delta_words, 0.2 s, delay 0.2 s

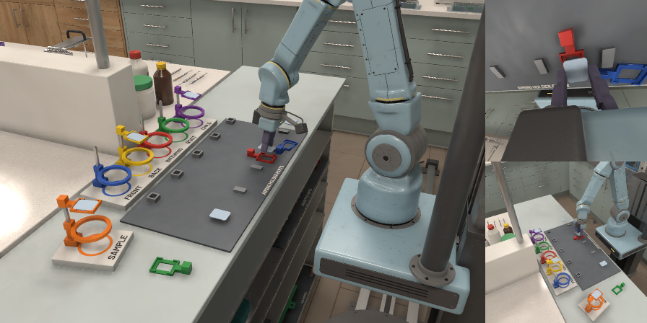R 50 582 1044, -16 98 -8, 40 14 91, 31. Camera 1529, -1 51 86, 100 2 0

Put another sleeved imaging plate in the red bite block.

R left 1 down 8 near 10 tipaway 0 close 2
